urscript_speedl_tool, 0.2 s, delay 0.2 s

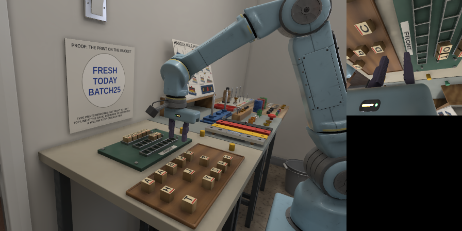R 16 224 626, 0 100 0, -85 0 53, 35. Camera 291, 2 25 97, 100 -8 0

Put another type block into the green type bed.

speedl(in_tool([0.013, -0.069, 0.026, -0.01, 0.00, -0.04]), a=5)
rq_move(130)
